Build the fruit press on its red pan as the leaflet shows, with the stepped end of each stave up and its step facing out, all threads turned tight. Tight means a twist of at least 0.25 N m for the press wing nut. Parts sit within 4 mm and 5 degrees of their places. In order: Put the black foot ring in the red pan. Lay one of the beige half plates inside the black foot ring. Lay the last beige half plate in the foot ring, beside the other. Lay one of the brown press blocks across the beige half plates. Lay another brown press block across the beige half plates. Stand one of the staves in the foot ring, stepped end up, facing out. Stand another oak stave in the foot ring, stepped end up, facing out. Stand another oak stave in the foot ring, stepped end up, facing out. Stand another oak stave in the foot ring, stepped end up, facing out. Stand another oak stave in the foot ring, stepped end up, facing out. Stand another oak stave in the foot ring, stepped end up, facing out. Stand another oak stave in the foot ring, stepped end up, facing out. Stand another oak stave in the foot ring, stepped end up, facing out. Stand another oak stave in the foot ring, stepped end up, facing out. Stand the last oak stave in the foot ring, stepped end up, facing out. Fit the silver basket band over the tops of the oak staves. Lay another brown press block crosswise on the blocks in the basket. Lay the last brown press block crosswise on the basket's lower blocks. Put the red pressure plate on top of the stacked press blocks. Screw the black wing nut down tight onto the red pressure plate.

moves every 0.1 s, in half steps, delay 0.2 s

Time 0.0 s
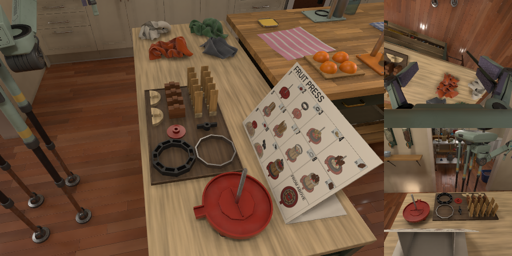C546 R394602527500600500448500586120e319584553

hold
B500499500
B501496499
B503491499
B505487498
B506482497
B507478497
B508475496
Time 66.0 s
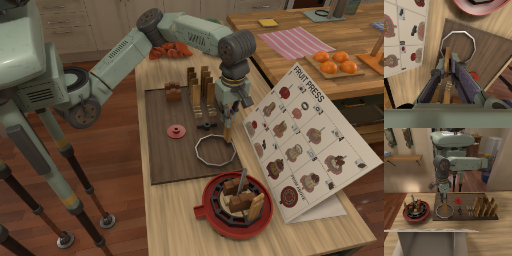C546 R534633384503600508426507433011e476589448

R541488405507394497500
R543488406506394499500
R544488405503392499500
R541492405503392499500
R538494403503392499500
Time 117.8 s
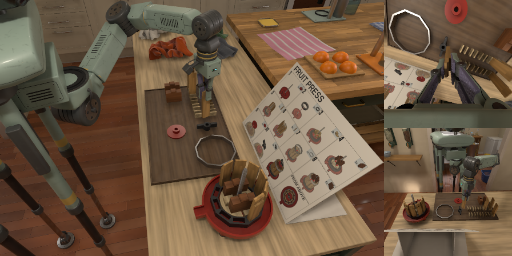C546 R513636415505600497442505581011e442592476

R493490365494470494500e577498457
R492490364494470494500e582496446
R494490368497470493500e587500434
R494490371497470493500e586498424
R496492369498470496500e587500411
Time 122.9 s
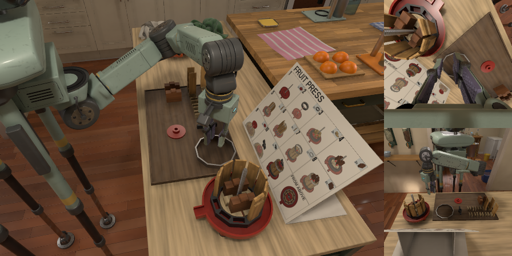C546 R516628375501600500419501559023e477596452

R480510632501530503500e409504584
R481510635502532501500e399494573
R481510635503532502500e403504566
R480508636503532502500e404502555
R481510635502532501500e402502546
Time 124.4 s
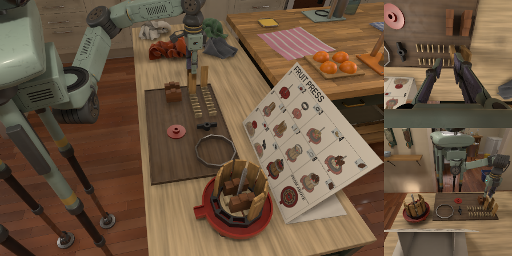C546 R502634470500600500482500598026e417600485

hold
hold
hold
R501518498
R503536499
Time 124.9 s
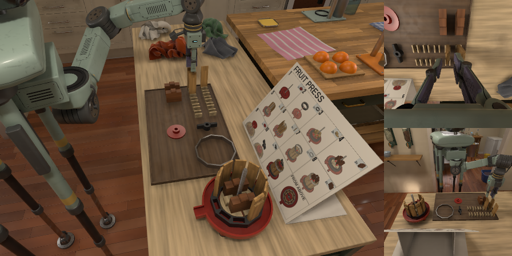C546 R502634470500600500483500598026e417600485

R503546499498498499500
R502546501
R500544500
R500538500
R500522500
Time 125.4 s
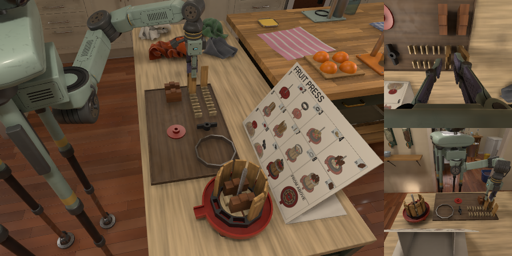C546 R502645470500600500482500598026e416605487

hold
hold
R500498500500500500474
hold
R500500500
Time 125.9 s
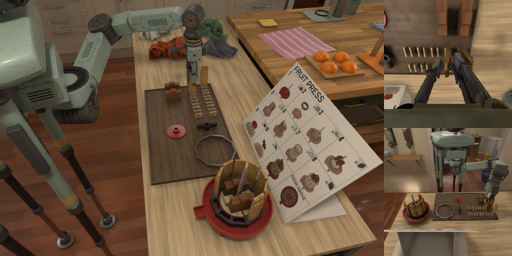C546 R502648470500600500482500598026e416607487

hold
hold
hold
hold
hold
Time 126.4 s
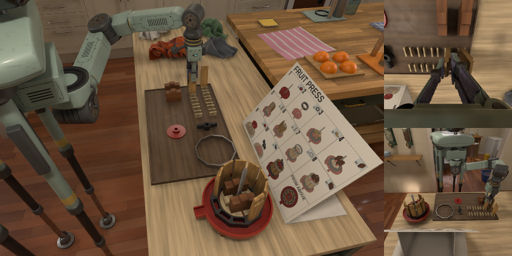C546 R502648470500600500482500598011e416607487

hold
hold
R500480500
R499462497
R501460484500496500500
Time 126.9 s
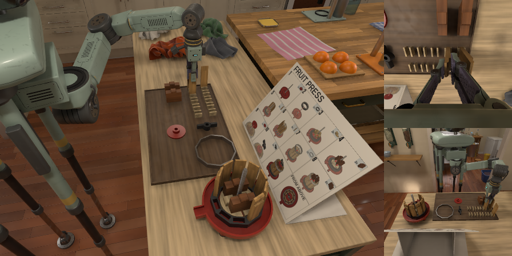C546 R502647470500600500482500598011e416606487

R501472465500490500500
R502480433500478500500
R504484401500468500500
R504488379498462499500e527454479
R504490367497458498500
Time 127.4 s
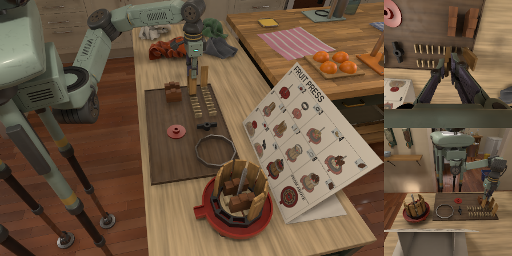C546 R503639457500600500468500595011e419599485

R502492363497456498500e543464477
R503492365496456495500e557484482
R503492365496456495500e573500482
R504492363494456494500e589512479
R504492363494456494500e591502468
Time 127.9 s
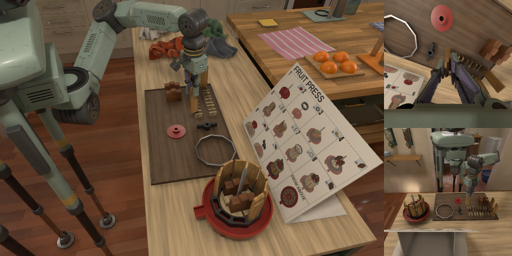C546 R504637422503600500434502575011e433591479

R506492364497456493500e597496455
R504492363497456493500e606500442
R504492363497456493500e611506430
R504492363497456493500e603492416
R504492363497456493500e598490401
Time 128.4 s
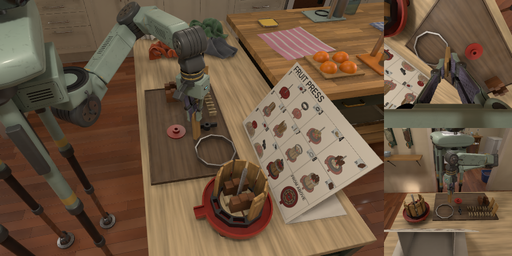C546 R504635390508600500412507547011e459591465

R506492364500454493500e599500390
R506492364499454494500e585492378
R509492366499456494500e574496372
R512492373499458494500e557494373
R523496394499460497500e538492389
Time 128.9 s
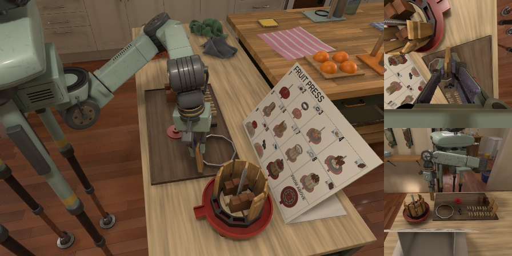C546 R506633354512599504401511509011e483589435

R534496420498466499500
R543498451498472499500
R544502479498480499500
R530502493
R513500499498496499500
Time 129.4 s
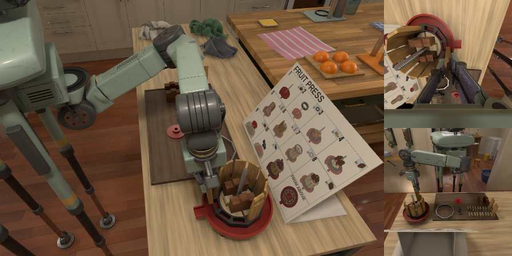C546 R513632333511599509403513478011e489587414

R502500501
hold
R499502502
R499508502
R498512503
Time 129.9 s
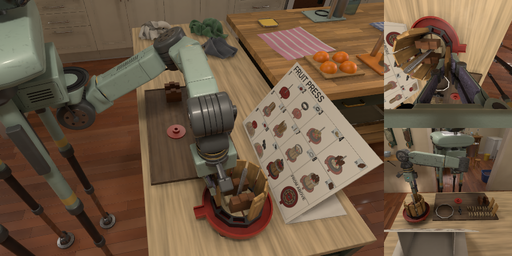C546 R516632332511599508404513475011e489587414

R501512503
R500510500
R499508497
R498506496
R498504496
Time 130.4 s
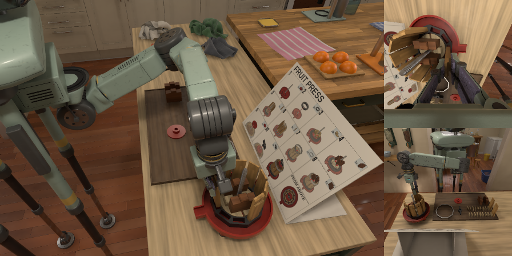C546 R516635332511599508404513475011e489589415

R501504498498500503500
R505506503493500507500
R510508506491500511500
R511512509490500512500
R511512509492500512500
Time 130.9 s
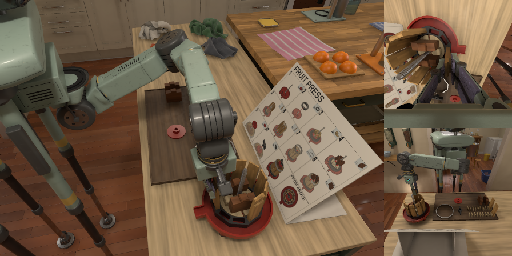C546 R516636332508600505404509475011e490591416

R507514507495500508500
R504514505
R503512502499500502500
R502510501
hold
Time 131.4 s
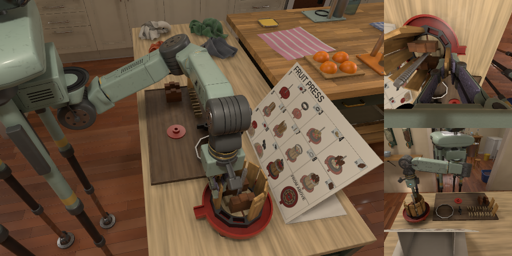C546 R518640334501600500403500475011e492595419

hold
R500504500500500500512
hold
hold
hold
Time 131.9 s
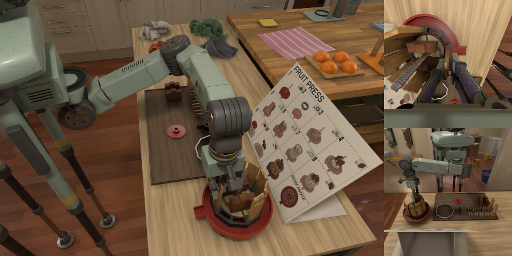C546 R518641334500600500403500475019e492596419

R500496500
R500476500
R499454502
R500446504500502500500
R500452512500504500500
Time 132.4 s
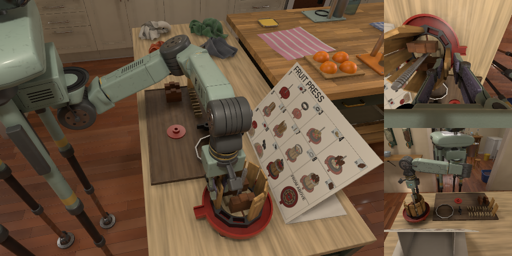C546 R518638334500600500403500475023e491594419

R499464535500512500500
R498476563500522500500
R496486595500530500500
R496494618502538501500
R497502631502542501500
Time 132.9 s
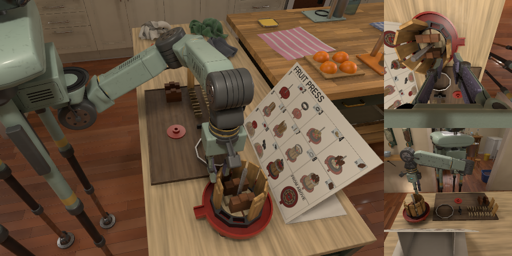C546 R518628344501600499401501486023e487592428

R498506629502540501500
R497508628502540501500e443514597
R497510631502542501503e433508595
R497508628502540501500e425500585
R498508634502542501500e421502580
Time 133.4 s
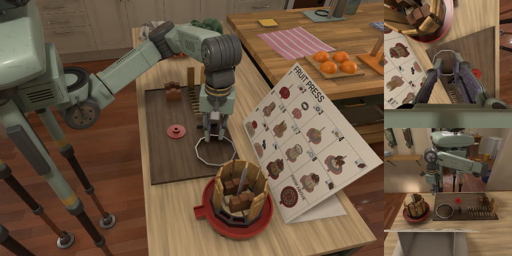C546 R517629377501600499403501522023e474597455

R497506631502542501500e420502570
R496506633502542501500e418502562
R497508628502540501500e417492549
R497508631502542501500e423498543
R498506629502542501500e428496535
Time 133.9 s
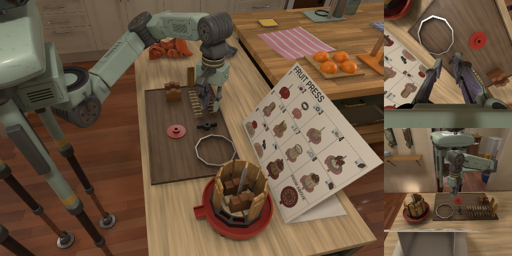C546 R516631415500600499420501560026e452598473

R498508629502540501500e436504530
R497508631502540501500e442506525
R497508631502542501500e445502519
R497506631503542499500e453508518
R497506628501542498500e464514515
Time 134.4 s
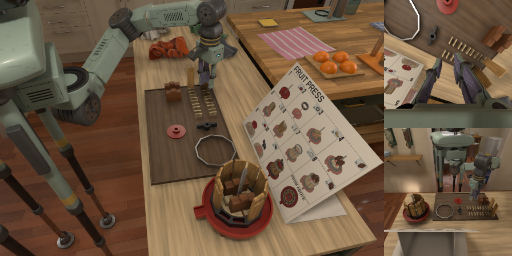C546 R516632446500600499444500583026e436599481

R498508622500540500500e470500507
R500508616502538501500e477494502
R498502589503530499500
R499502561503520499500
R502502530503510499500
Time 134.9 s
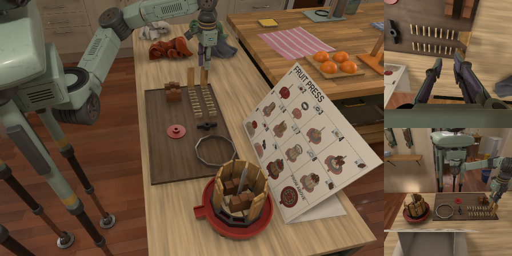C546 R514634480500600499478501598026e429600483

R502502508
hold
hold
R503518499
R504534498
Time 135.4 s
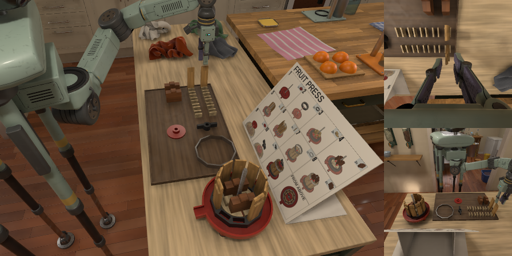C546 R514635484500600500483500598026e428601484

R503546499
R500544500
R500542500
R500536500
R500522500
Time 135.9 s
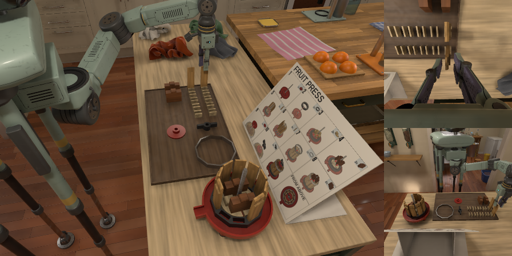C546 R515644483500600500483500598026e428606485

hold
hold
R500500500500500500474
hold
hold
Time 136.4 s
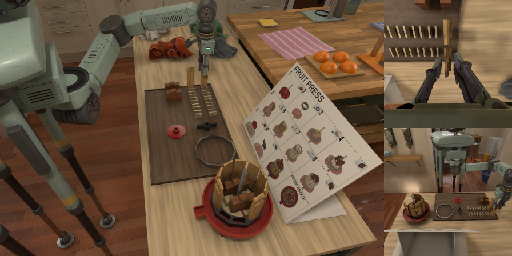C546 R515648483500600500483500598025e427607486

hold
hold
hold
hold
hold
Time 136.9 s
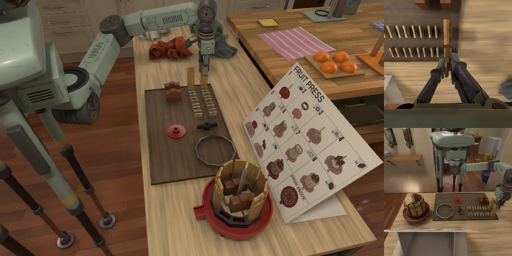C546 R515648483500600500483500598011e427607486

hold
hold
R500480500
R499464497
R500462486500496500500
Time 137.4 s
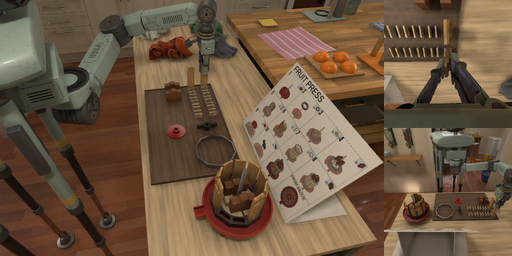C546 R515647484500600500483500598011e427607486

R498472470500488500500
R495482440500476500500
R493486410498466499500
R493490384498458499500
R494492375498454499500
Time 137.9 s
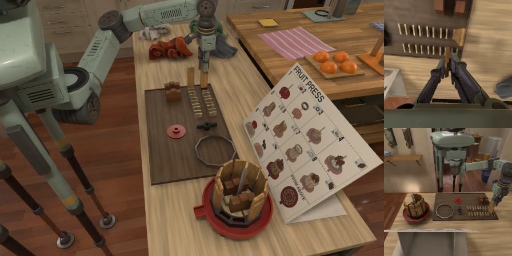C546 R514639468501600500463500593011e428602484

R493494373498452499500
R494494368497452498500e520460480
R493494370495452497500e527468479
R493492370495452497500e542486482
R493492370496452495500e552496481
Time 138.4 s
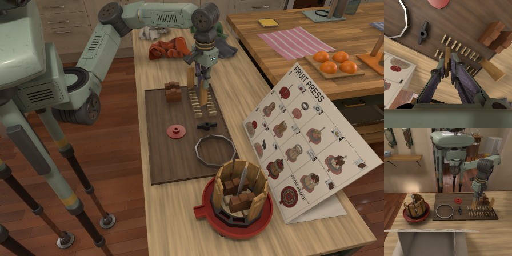C546 R512638438502600500431501572011e432593479

R494494368496452495500e561494475
R493494370499452494500e573498468
R493492373499452494500e583506463
R494494368499450494500e589500450
R494494368499450494500e592496438
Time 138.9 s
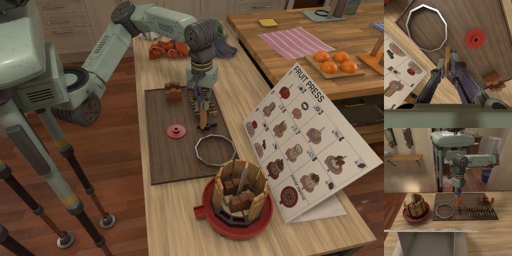C546 R510636401507600501405506532011e449592472

R493492373499454494500e588492428
R493492373499454494500e586490417
R491494369499452494500e588494402
R488494369500452496500e579492394
R488492369500452496500e575496382
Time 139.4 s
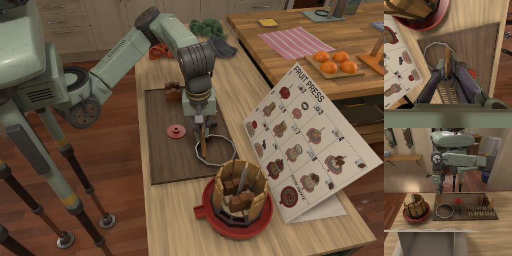C546 R508634371510599505401510494011e473589451

R492492371500454496500e558486376
R499494371500452496500e547488371
R510494376499454497500e540500369
R525494386499454497500e530506375
R541496403499456497500
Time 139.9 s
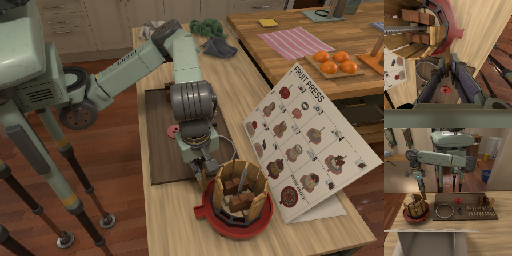C546 R508632334508599511414513450011e488587418

R550498432499460497500
R553500465498466499500
R551500494498472499500
R545500512498478499500
R527500513
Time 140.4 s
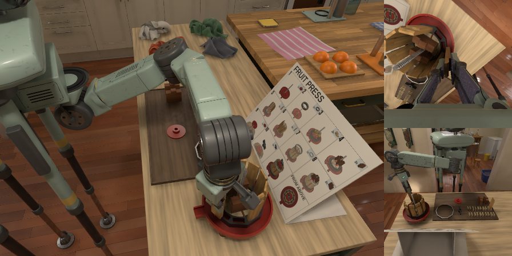C546 R519632321504599514433513427011e491588398

hold
hold
hold
R501508503500498500500
R498514503501498503500
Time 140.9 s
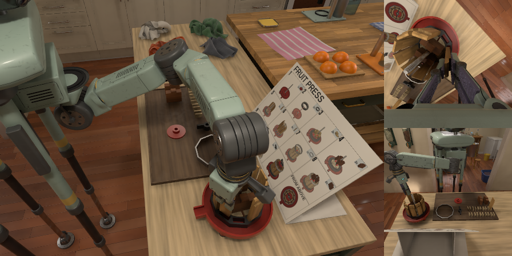C546 R522632323504599514437513424011e491589398

R499514502
R500510500
R499508497
R500506496
R502504497497500501500
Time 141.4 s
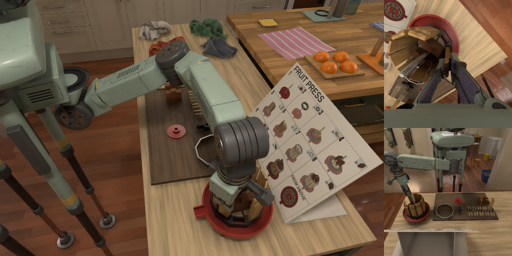C546 R522635323503599514437513423011e492590399

R503506499494500501500
R504510505489500502500
R504510512488500504500
R503510514487500506500
R503512514488500504500
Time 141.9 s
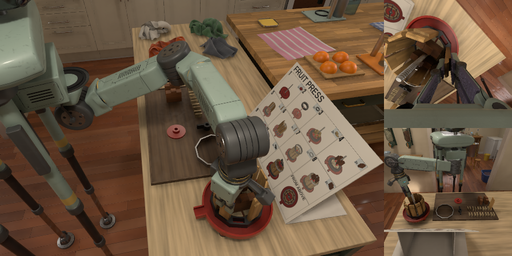C546 R523637324501600508437507423011e492592403

R502514511491500504500
R500514507493500503500
R501512503
R499510502
hold
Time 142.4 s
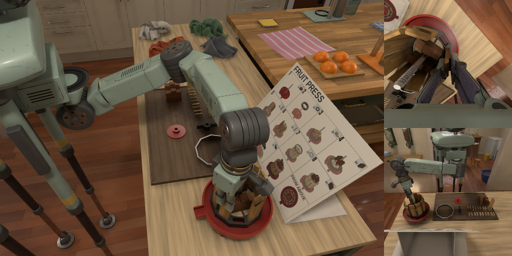C546 R524640326499600500437499423011e493595409

hold
hold
R500504500502500501512
hold
hold
hold
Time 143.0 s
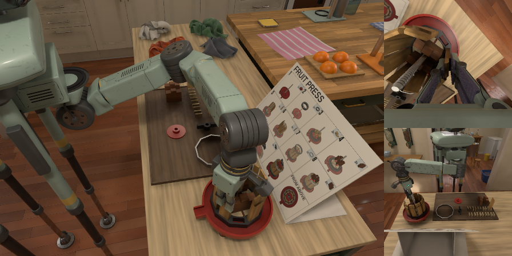C546 R523641326499600500437500423015e493595409

hold
hold
R500486500
R500462500
R498444503500502500500
